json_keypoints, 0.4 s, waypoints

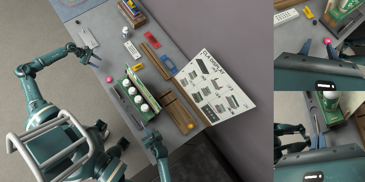R 320 -228 977, 26 57 -78, 91 -42 0, 2. L 507 326 959, 26 -71 -65, -94 -34 0, 52. Base. Camera 259 -211 2005, 22 17 -96, 59 -81 -1
{"right": {"points": [288.4, -296.9, 1070.3, 309.5, -223.7, 976.9, 329.7, -233.0, 976.8]}, "left": {"points": [475.8, 411.3, 1037.5, 473.2, 313.8, 958.8, 541.0, 338.5, 959.1]}, "base": [0.0, 0.0, 0.000]}

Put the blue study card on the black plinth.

{"right": {"points": [310.8, -223.1, 1034.7, 326.2, -147.0, 942.7, 345.3, -153.6, 942.6]}, "left": {"points": [475.6, 411.3, 1037.4, 473.1, 313.8, 958.7, 540.9, 338.5, 959.0]}}
